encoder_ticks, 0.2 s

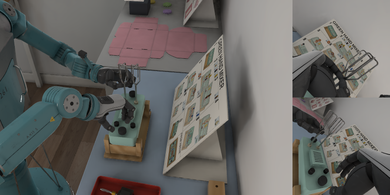R joints 105 64 -87 119 76 -49 26, 531 -193 167, 17 12 -98, 79 57 21, 32, tips 15 23 124, 24 70 125, 7 70 125. L joints 43 25 -53 116 -16 -38 147, 546 -33 166, 34 -94 5, -94 -34 5, 0, tips 19 -38 105, 19 -52 108, 7 -45 63. Torso joints 246. Base. Camera 603 -784 768, 1 76 -65, 100 -2 -1
3240,2777,1059,3399,2912,1487,2340,32,15,23,124,24,70,125,7,70,125,2532,2329,1440,3372,1865,1621,3725,0,19,-38,105,19,-52,108,7,-45,63,246,0,0,2048

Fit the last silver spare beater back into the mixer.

3241,2776,1059,3396,2913,1487,2339,32,14,23,125,24,70,125,7,70,125,2527,2329,1440,3365,1862,1625,3727,0,20,-53,97,23,-36,95,7,-45,63,245,0,0,2048
